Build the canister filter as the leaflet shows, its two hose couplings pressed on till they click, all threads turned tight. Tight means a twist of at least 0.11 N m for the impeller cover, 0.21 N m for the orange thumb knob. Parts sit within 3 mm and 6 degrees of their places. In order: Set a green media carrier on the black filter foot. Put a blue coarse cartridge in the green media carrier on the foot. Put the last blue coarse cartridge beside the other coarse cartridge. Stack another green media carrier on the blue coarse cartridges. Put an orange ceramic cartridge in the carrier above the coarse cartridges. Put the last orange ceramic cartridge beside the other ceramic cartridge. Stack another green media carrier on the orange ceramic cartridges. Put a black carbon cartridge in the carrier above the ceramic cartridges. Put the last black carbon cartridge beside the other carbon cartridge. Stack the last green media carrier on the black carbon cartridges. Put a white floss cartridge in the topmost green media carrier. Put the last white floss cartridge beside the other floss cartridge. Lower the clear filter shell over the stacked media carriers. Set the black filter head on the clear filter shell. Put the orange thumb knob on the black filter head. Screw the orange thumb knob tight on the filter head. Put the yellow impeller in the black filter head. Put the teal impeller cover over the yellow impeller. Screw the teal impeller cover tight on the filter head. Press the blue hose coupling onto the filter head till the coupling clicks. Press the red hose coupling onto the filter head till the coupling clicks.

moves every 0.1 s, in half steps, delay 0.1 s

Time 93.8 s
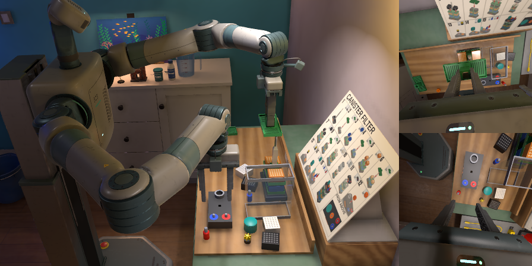C531 R503683459500600500600500498063e458616387 L551658524500600500498500400028e503602594

L515504483
L523510475
L523520471
L517538479498500500500
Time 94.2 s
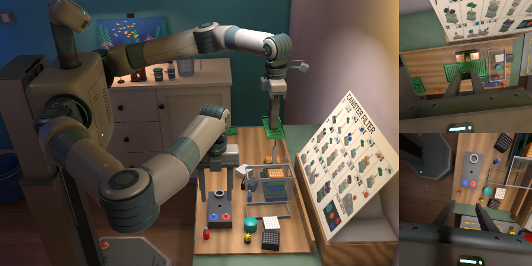C531 R503683459500600500600500498063e458616387 L554659521500600500499500400028e503603589

L505556490
L500566502e508536498
L498564504
L498556504
